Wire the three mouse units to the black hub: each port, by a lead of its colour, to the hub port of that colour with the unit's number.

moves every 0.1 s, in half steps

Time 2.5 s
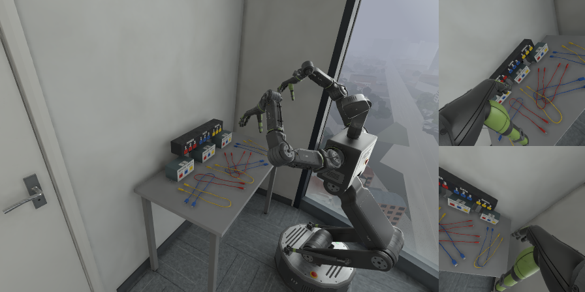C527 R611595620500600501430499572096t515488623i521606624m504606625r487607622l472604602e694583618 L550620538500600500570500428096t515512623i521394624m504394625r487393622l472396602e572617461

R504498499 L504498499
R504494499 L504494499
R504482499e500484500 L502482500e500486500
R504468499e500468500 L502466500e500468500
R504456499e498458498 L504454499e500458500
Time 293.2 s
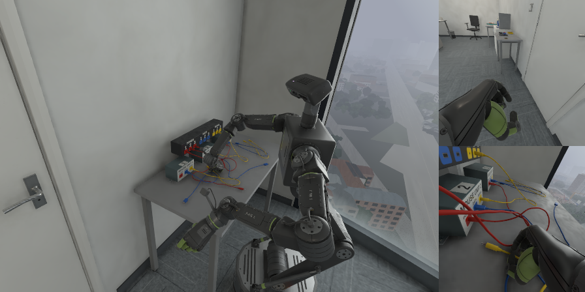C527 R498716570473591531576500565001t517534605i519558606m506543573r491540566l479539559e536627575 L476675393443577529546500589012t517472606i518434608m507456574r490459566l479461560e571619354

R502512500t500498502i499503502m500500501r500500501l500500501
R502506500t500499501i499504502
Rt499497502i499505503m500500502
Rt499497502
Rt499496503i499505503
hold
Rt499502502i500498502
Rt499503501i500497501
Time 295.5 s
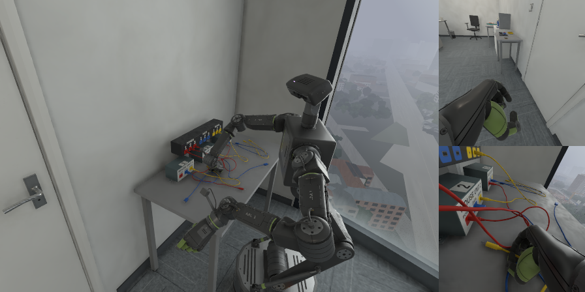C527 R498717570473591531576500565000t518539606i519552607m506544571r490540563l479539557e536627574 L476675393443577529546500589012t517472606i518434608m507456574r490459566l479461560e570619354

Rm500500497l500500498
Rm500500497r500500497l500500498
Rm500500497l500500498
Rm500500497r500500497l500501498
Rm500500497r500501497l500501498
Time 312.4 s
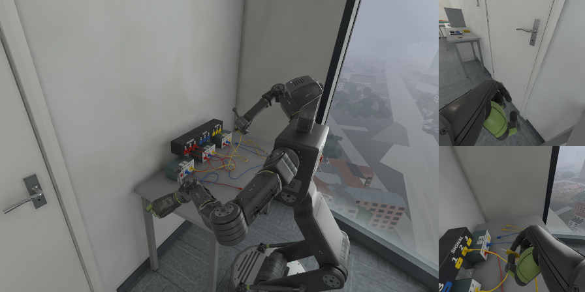C527 R535655607455573552575500566000t518535606i519556608m507545563r490543556l478542551e595583591 L442676434458577548576500565012t517472606i518434608m507456574r490459566l479461560e515619362

R480530563491468491500t501509495i501492495e555554531
R479532564491468491500e550554525
R471536565490468489500i502492495e535556519
R463540566490472487500e516556514
R455544557490482487500e480542505
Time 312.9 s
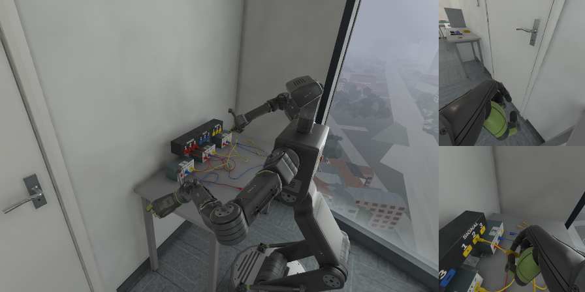C527 R526664623451582531553500585000t518536606i519556608m507545563r490543556l478542551e605598598 L442676434458577548576500565012t517472606i518434608m507456574r490459566l479461560e515619362

R450546547490490487500
R447548538490494487500
R446548532492498489500
R450544529492500489500
R455538524493500491500
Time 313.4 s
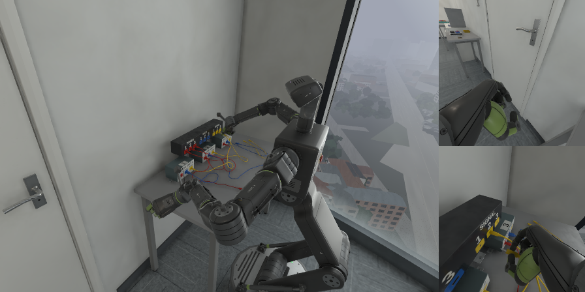C527 R512678633461589522549500587000t518536606i520556608m507545563r490543556l478542551e588605594 L442676434458577548576500565012t517472606i518434608m507456574r490459566l479461560e515619362

R468526517495500493500
R483516510
R495506505t501508496i500493496
Rt501505498i500495498l500500499
Rt501504498i500496498l500501500
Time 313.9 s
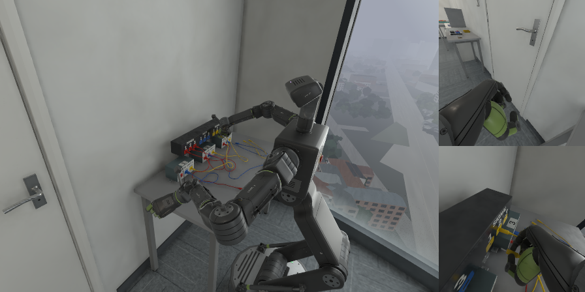C527 R507682636464591520549500587000t518536606i519556608m507545563r490543556l478542551e581609591 L442676434458577548576500565012t517472606i518434608m507456574r490459566l479461560e515619362

Rm500500501l500500501
Ri501496498r500500501
Rm500499501
hold
hold
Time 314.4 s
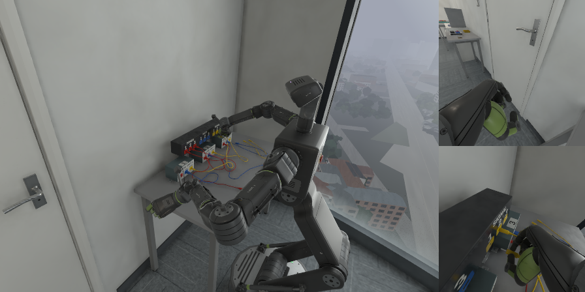C527 R507682636464591520549500587000t518535606i519556608m507545564r490543557l478542552e581609591 L442676434458577548576500565012t517472606i518434608m507456574r490459566l479461560e515619362

R496498503500502500500
R491498507
R483498510500502500500
R480498515500504500500
R480498513
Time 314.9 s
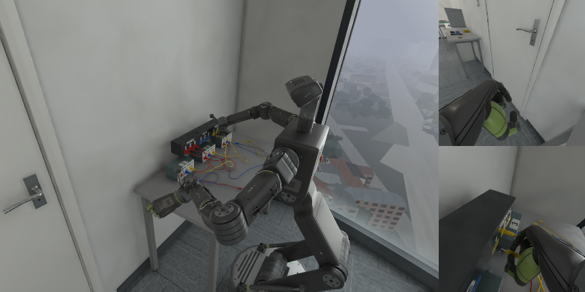C527 R503682638465591521551500586000t518535606i519556608m507544564r490543557l478542552e577611589 L442676434458577548576500565012t517472606i518434608m507456574r490459566l479461560e515619362

R485496510
R493496507
R495494505
hold
R498496502t501505498
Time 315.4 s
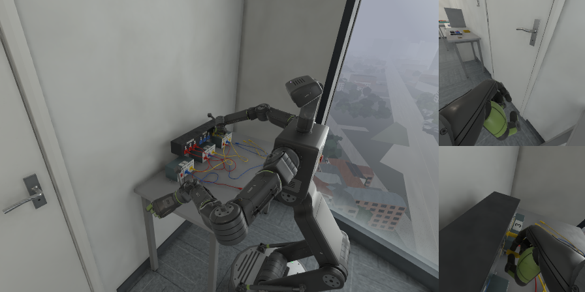C527 R500682639465591521551500586000t518535606i519556608m507544564r490543557l478542552e573613587 L442675434458577548576500565012t517472606i518434608m507456574r490459566l479461560e515619362

R498496502t501506497i501495497
R498496502t501507497i501494497r500500499l500500499
Rt502508496i501493496m500501499
hold
Rt502512494i502490494
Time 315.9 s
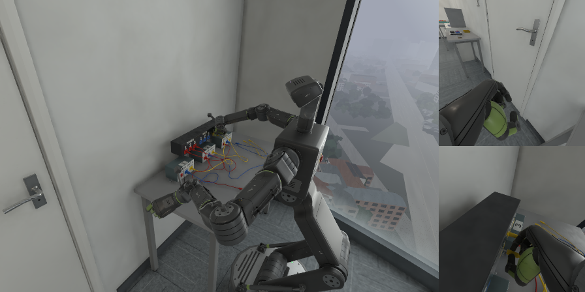C527 R500681640465591521551500586000t517536606i519556608m507545563r490543556l478542551e573613586 L442676434458577548576500565012t517472606i518434608m507456574r490459566l479461560e515619362

Rt504519489i504483489m500500501r500500501l501500501
Rt504525483i505478483
R498496502i505477482r500501500l501500500
R497496505500502500500m500500499
R493496507l500500499
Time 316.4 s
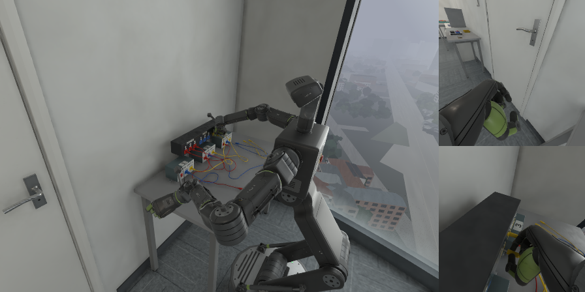C527 R500681640465591521552500586000t517536606i518556609m507545564r490543557l478542551e572613586 L442676434458577548576500565012t517472606i518434608m507456574r490459566l479461560e515619362

R489494508500502500500t505525482
R487496508
R485494510
R485494510500500502500
R485494510
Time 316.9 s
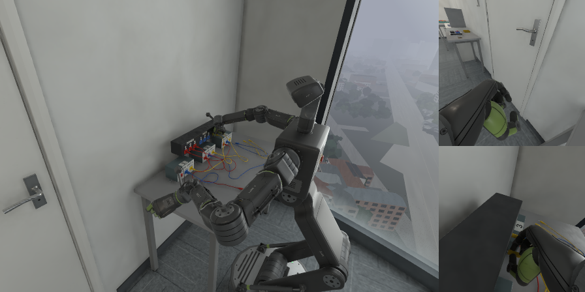C527 R498681641466592521553500585000t514537606i518556609m507545563r490543556l478542551e569615583 L442675434458577548576500565012t517472606i518434608m507456574r490459566l479461560e515619362

hold
hold
hold
hold
R498498502t505519488i504481486
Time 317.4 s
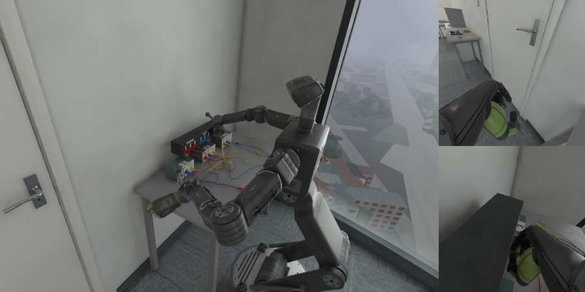C527 R497681641466591522553500585000t514537606i518556609m507545563r490543556l478542551e568615583 L442675434458577548576500565012t517472606i518434608m507456574r490459566l479461560e515619362

R502498502t502507496i502493496
R504500501t500499500i500501500
Rt499497500i499503500
R508500499t500495500i499505500
R513500494500498500500t501492501i498509500m500499505r500498504l500498504
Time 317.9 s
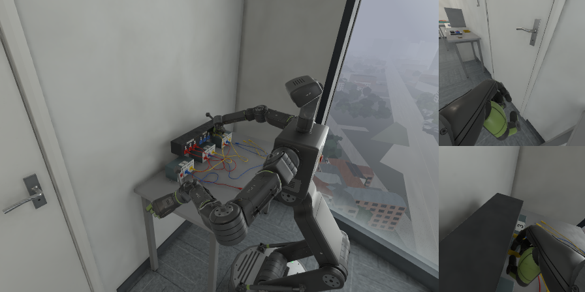C527 R498681641465591522552500585004t514533606i518560608m507545563r490543556l478542551e570614584 L442676434458577548576500565012t517472606i518434608m507456574r490459566l479461560e515619362

R523500491500496500500t503493501i499508499m500499506r500499504l500499503
R526500486500494502500t503498500i500503499m500500506r500499505l501498506
R525500489t502501500m500500506r500500502
R519500491500496500500m500499505r500500502l500500503
Ri500499500r500500502l500500502
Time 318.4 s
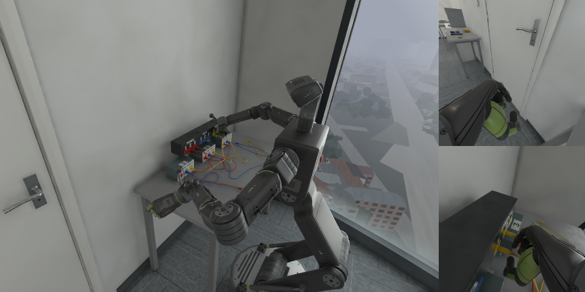C527 R503682638464591520549500587009t517530606i518565608m507544573r490542562l478539557e577611589 L442675434458577548576500565012t517472606i518434608m507456574r490459566l479461560e515619362

R504498499m499500502
Rr500500502
Rl501500501
Rr500499501
Rr500499501
hold
Rr500499501
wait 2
R508496497t500498500i499501500
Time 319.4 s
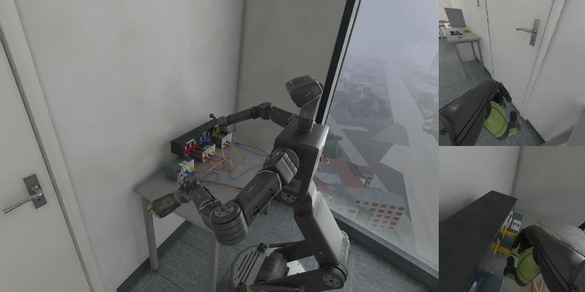C527 R503682638464591520549500587009t517530606i518564608m506544574r490540566l479539559e577611589 L442676434458577548576500565012t517472606i518434608m507456574r490459566l479461560e515619362

R517494492
R530486484i500501500
R543480478
R562474483
R578470495500498500500e576468524
